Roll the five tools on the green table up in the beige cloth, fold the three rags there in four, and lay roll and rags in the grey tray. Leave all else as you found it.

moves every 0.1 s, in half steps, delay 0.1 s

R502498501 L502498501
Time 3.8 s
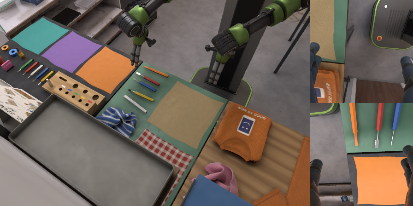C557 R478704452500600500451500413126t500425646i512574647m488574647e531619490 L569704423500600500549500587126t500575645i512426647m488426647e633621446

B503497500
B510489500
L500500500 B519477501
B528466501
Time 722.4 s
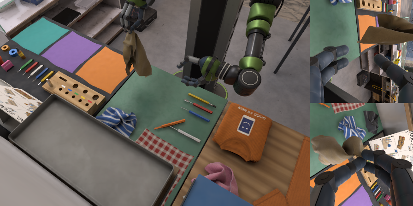C557 R473641420469576443435440454000t500498642i512509645m488510645e510619517 L523669390425557534461421547040t500529646i512472646m488472646e597621440

L491504506500476500500
L488506506500468500500
L488506506498466499500
L485506506498464499500
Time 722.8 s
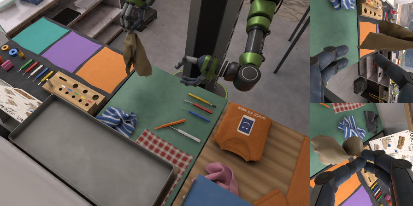C557 R473641420469576443435440454000t500498642i512509645m488510645e510619517 L521669390422557524455421541040t500529646i512472646m488472646e599621445

L485506506500464500500
L485506506499464502500
L486506505499466502500
L491504506499476502500
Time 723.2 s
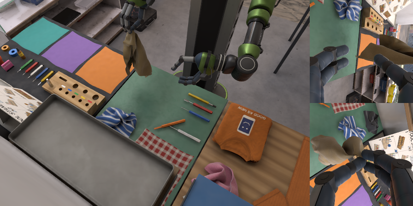C557 R473641420469576443435440454000t500498642i512509645m488510645e510619517 L518671390418558505446421529040t500529646i512472646m488472646e603620457

hold
hold
hold
hold
R502504501504490508500 L503506502492510501500t500505500i500495500m500495500
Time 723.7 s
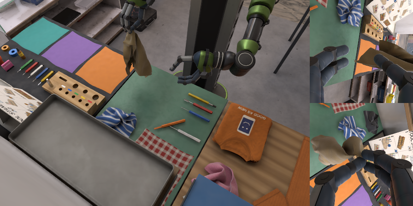C557 R473641420469576443435440454000t500498642i512509645m488510645e510619517 L517671391418557500445421526040t500529646i512472646m488472646e605620459

R500508503506480515500 L504512505484518501500
R500512503509472522500 L505518506478524503500
R500514503509472522500 L506520509478526503500
R500514503509472522500 L505518506478528503500
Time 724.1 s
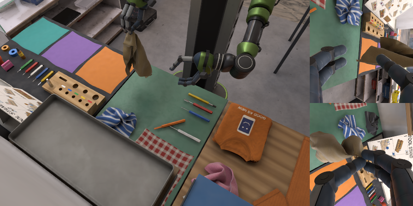C557 R473642420469576443446436445000t500498642i512508645m488510645e509619518 L518673391417556503449423539049t500534646i512468646m488468646e603621455

R500512503509472522500 L504518508476528502500
R498510503510472523500 L505518506476526502500
R498510503513472522500 L506518509476526502500
R499512504513472522500 L505516506478528503500
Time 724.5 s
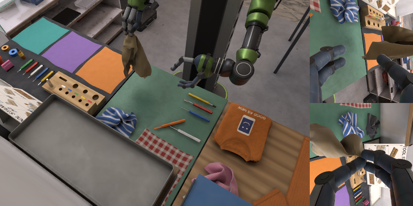C557 R473645420469575442465434434000t500498642i512508645m488510645e508619519 L519677393417556508458429557050t500534646i512467646m488467646e601621450

R500512503511472521500 L504516508478528503500
R500512503511472521500 L504516505478528503500
R499510502513472522500 L502516507476526502500
R500510503514472521500 L504516505476526502500
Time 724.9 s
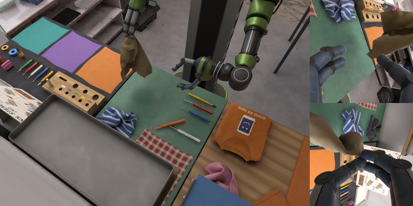C557 R472647420469575442486436425000t500499642i512508645m488510645e507619519 L519680394418556514470438572050t500534646i512467646m488467646e598621444

R500510503517472520500 L504516508476526502500
R500510503517472518500 L505514506476528502500
R499510502517472518500 L504514505478526503500
R499510502518470516500 L502514504476524505500
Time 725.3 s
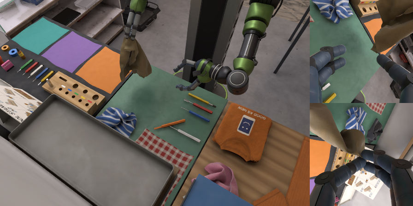C557 R472649420470577444504442419000t500499642i512508645m488510645e506619519 L520682394420557518481447583050t500534646i512467646m488467646e597621441

R499508502519468515500 L501514506479522504500
R498508503520468513500 L502512507479520504500
R499508504520468513500 L501512508481518505500
R499510504520468513500 L500512507480518507500
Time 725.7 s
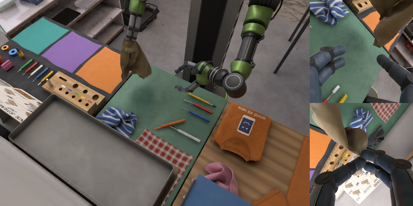C557 R472650420473580447524453415000t500499642i512508645m488510645e505619517 L520685395421557521495459591050t500534646i512467646m488467646e596621438

R499508502522468511500 L498512509480518507500
R497508500521468509500 L497512508481518505500
R497508500521468509500 L497512508481518505500
R499508502520466510500 L497512508481518505500
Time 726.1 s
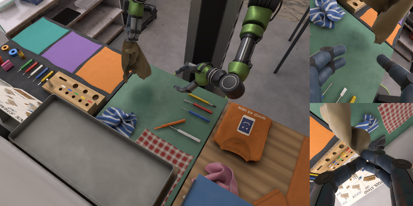C557 R471652421478586454546467417000t500499642i512508645m488510645e504620514 L519687396421556523507471596050t500534646i512467646m488467646e594621436

R500508503519466512500 L496512509481518505500
R500508503519466512500 L496510509479518504500
R500508503518468513500 L494510508479518504500
R499506502516466512500 L493510510480518507500
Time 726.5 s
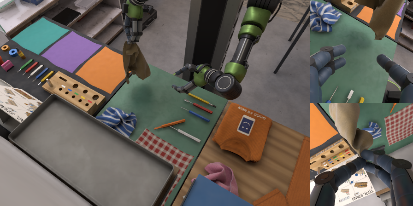C557 R471654421481590460564480425000t500499642i512508645m488510645e504620513 L519690398422557525519483597050t500534646i512467646m488467646e593621435

R499506502516466512500 L493510510480518507500
R499506502517466510500i500493497 L494510508481518505500
R499508502516468512500 L494508508481518505500
R499504502511478508500
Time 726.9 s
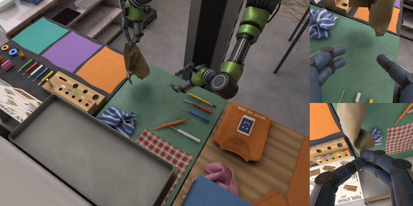C557 R471655421482592465577491437000t500499642i512508645m488510645e504620514 L517691399422557526528494596050t500534646i512467646m488467646e593620434

R502502501 L499502504493506502500
L500500503
hold
hold
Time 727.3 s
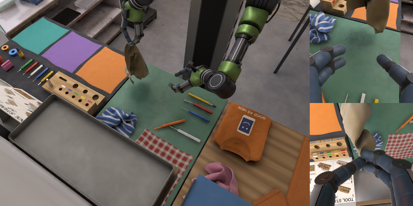C557 R471656421482593468583497444000t500499642i512508645m488510645e503620514 L517692399422557527533500594050t500534646i512467646m488467646e592620434

hold
hold
hold
hold
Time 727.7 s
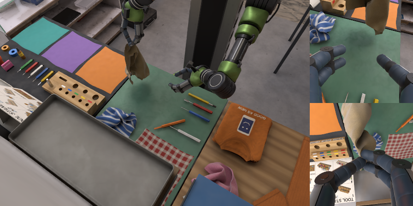C557 R471656421482593468583497444000t500499642i512508645m488510645e503620514 L517692399422557527533500594050t500534646i512467646m488467646e592620434

hold
hold
hold
hold
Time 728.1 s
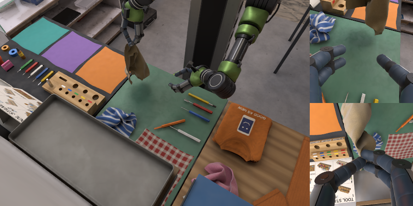C557 R471656421482593468583497444000t500499642i512508645m488510645e503620514 L517692399422557527533500594050t500534646i512467646m488467646e592620434

hold
hold
hold
hold
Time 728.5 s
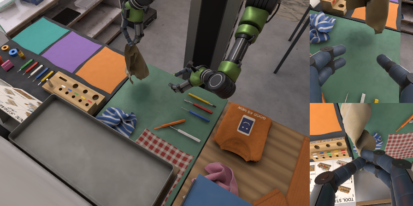C557 R471656421482593468583497444000t500499642i512508645m488510645e503620514 L517692399422557527533500594050t500534646i512467646m488467646e592620434

hold
hold
hold
hold
hold
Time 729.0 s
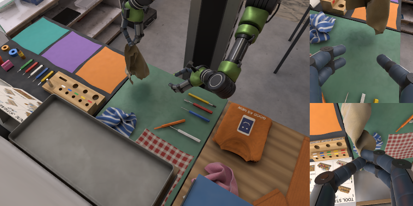C557 R471656421482593468583497444000t500499642i512508645m488510645e503620514 L517692399422557527533500594050t500534646i512467646m488467646e592620434

hold
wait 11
R500486503497500500500 L501492506503496510500
R500472503496500502500 L497486510506494522500
R500460503494500505500 L499480514507492530500
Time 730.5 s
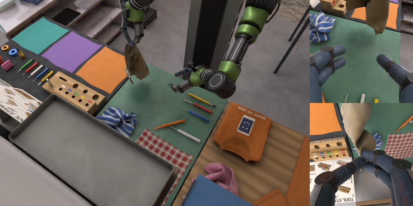C557 R471655421482593467583496444000t500499642i512508645m488510645e503620514 L517692400421555527532500595050t500534646i512467646m488467646e593620435

R503460502494500505500 L496480515507492533500
R503460502492500504500 L496478515509490532500
R500460503492500504500 L496480515510490533500
R500458503492500504500 L496480515510490533500
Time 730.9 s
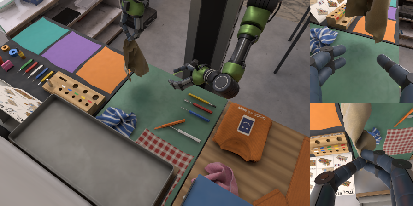C557 R471649421480591464583496444000t500499642i512508645m488510645e503620514 L516688402412540525528501596050t500534646i512467646m488467646e594621436

R500458503492500504500 L496480515507490533500
R503460502494500505500 L495480516507492533500
R503462502495500504500 L498480516507492530500
R502474501496500502500 L499486512506494522500
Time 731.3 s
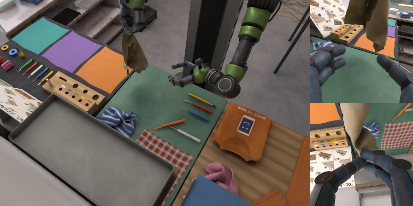C557 R471642421478589460583496445000t500499642i512508645m488510645e503620515 L515684404404520521522501598050t500534646i512467646m488467646e594621436

R500486503
R500496503
R500498503
hold
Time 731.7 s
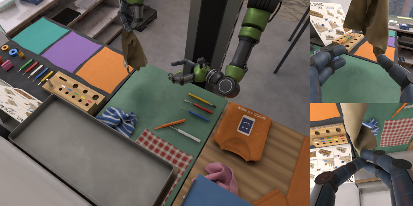C557 R471639421477588458583495445000t500499642i512508645m488510645e503620515 L514683405402510519519501598050t500534646i512467646m488467646e594621436

hold
hold
L500498503
R503498502
hold
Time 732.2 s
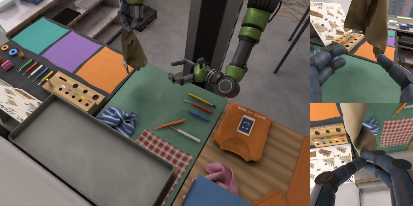C557 R471639421477588458583495445000t500499642i512508645m488510645e503620515 L514682405402510519519501598050t500534646i512467646m488467646e594621436

L500500503
hold
hold
hold
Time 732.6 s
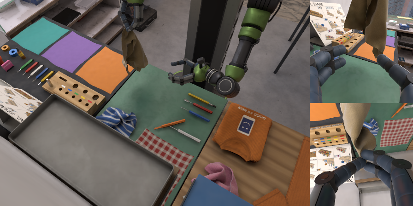C557 R471639421477588458583495445000t500499642i512508645m488510645e503620515 L514683405402510519519501598050t500534646i512467646m488467646e594621436

hold
hold
hold
hold
hold
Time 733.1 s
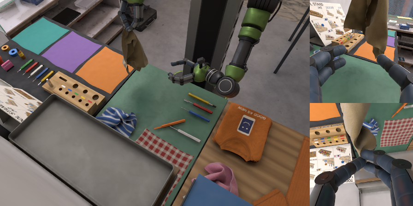C557 R471639421477588458583495445000t500499642i512508645m488510645e503620515 L514683405402510519519501598050t500534646i512467646m488467646e594621436

hold
hold
hold
hold
hold
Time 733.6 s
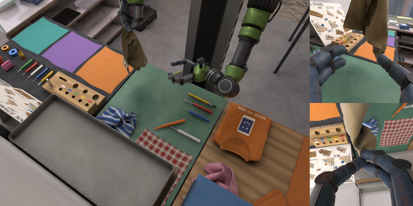C557 R471639421477588458583495445000t500499642i512508645m488510645e503620515 L514683405402510519519501598050t500534646i512467646m488467646e594621436

hold
hold
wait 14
L487496488500506503500
L471494473500510507500
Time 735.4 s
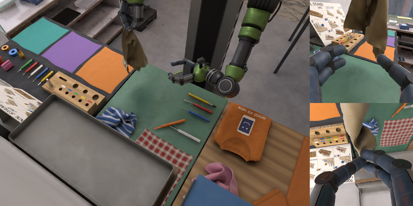C557 R471639421477588458583495445000t500499642i512508645m488510645e503620515 L514683405402510519520501598050t500534646i512467646m488467646e594621435

L457490460498514509500
L454490458497516510500
L454490458496516509500
L458490463496516509500
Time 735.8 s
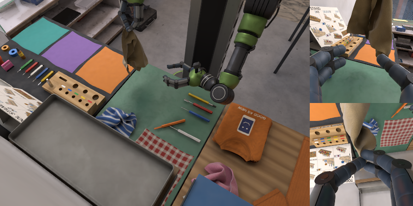C557 R471639421477588458583495445000t500499642i512508645m488510645e503620515 L507681399404505527527503596050t500534646i512467646m488467646e584616418

L471490475
L486492489498506503500
hold
hold
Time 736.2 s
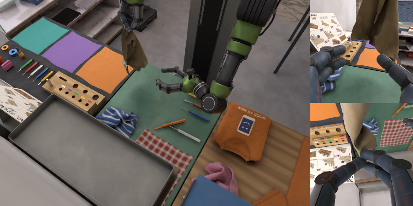C557 R471639421477588458583495445000t500499642i512508645m488510645e503620515 L502680394405502533533505594050t500534646i512467646m488467646e576610405

L503498502
hold
hold
hold
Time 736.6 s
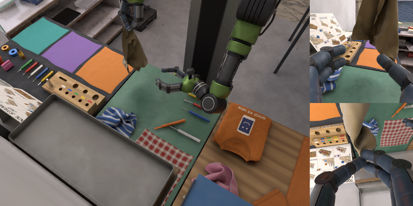C557 R471639421477588458583495445000t500499642i512508645m488510645e503620515 L502680395406502533533506594050t500534646i512467646m488467646e576609405

hold
hold
hold
hold
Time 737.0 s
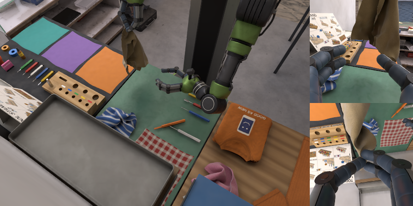C557 R471639421477588458583495445000t500499642i512508645m488510645e503620515 L502680394406502533533506594050t500534646i512467646m488467646e576609405

hold
hold
hold
hold
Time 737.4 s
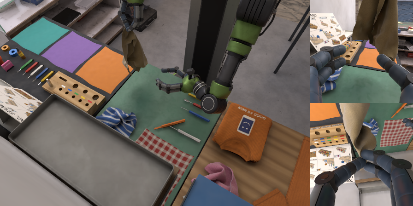C557 R471639421477588458583495445000t500499642i512508645m488510645e503620515 L502680394406502533533506594050t500534646i512467646m488467646e576609405

hold
hold
hold
hold
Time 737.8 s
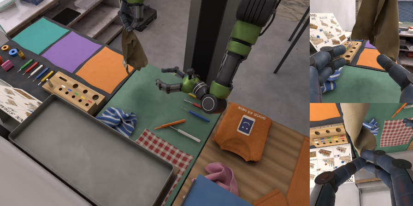C557 R471639421477588458583495445000t500499642i512508645m488510645e503620515 L502680394406502533533506594050t500534646i512467646m488467646e576609405

hold
hold
hold
hold
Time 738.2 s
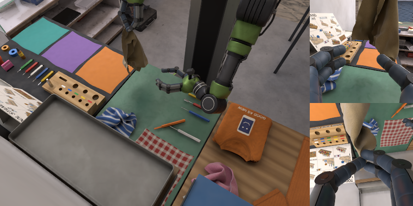C557 R471639421477588458583495445000t500499642i512508645m488510645e503620515 L502680394406502533533506594050t500534646i512467646m488467646e576609405

hold
hold
hold
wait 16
R502500507504490505500 L504498505501502498500
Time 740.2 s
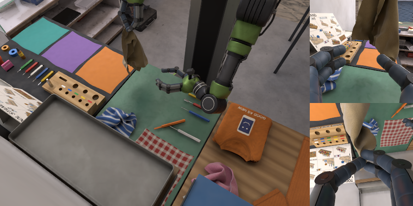C557 R471639421477588458583495445000t500499642i512508645m488510645e503620515 L502680394406502533533506594050t500534646i512467646m488467646e576609405

R504498511507480508500 L506498509
R506498515510470510500 L509498512501504496500
R506498515510468510500 L510496513500504497500
R506498515512468511500 L510496513500504497500
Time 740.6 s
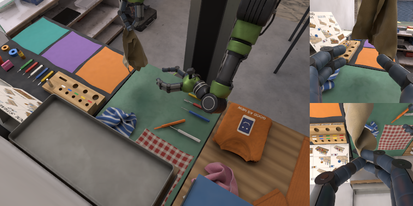C557 R472639423479589459590502457000t500499642i512508645m488510645e503619519 L503680396406504535535505594050t500534646i512467646m488467646e578611409

R506498515512470511500 L509496512501504498500
R506498515512470511500 L509498512502504497500
R506500515510470510500 L507498510501504496500
R506500515510470510500 L507498510501504496500
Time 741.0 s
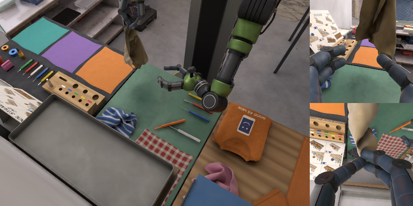C557 R473639425480590462596511475000t500499642i512508645m488510645e502618524 L505680398407505537537503593050t500534646i512467646m488467646e579613411

R506500515510470510500 L509496512500504497500
R508498516510470510500 L509496512501504498500
R506498515512468511500 L509496512501504498500
R506498515512468511500 L509498512501504498500
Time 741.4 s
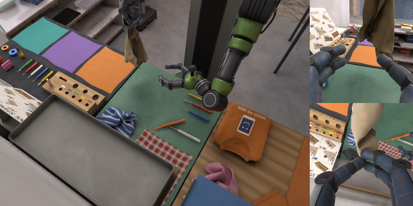C557 R474639428481592464598518494000t500499642i512508645m488510645e502616529 L506679399408507539540502592050t500534646i512467646m488467646e581614414

R506500515512470511500 L509498512501506496500
R506500515510470510500 L509498512
R506498515510472510500 L509498512500504497500
R504498511507480508500 L507498508501502498500
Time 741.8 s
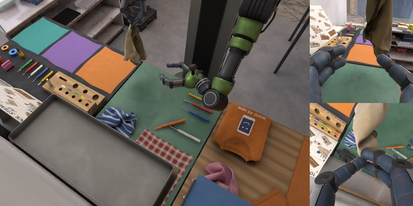C557 R474639430482593467596524513000t500499642i512508645m488510645e502614533 L507679401410509542542501591050t500534646i512467646m488467646e582615416

hold
R503500502500496500500
hold
hold
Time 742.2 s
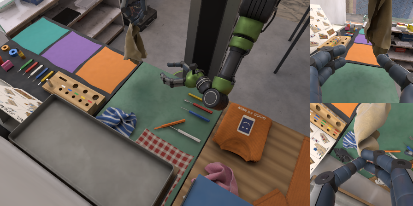C557 R475639430482593468595525518000t500499642i512508645m488510645e502614535 L508679401410509542543500591050t500534646i512467646m488467646e582615416

hold
R500498503
hold
hold
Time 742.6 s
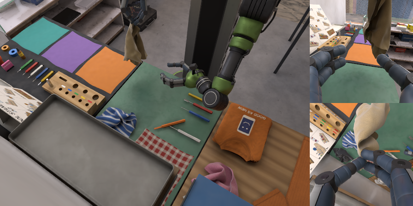C557 R475639430482593468595525518000t500499642i512508645m488510645e502614535 L508679401410509542543500591050t500534646i512467646m488467646e582615416

hold
hold
hold
hold
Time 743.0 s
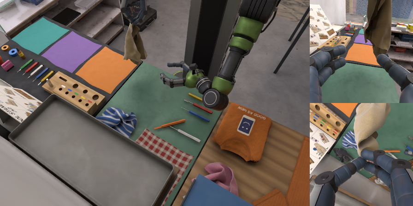C557 R475639430482593468595525518000t500499642i512508645m488510645e502614535 L508679401410509542543500591050t500534646i512467646m488467646e582615416

hold
hold
hold
hold
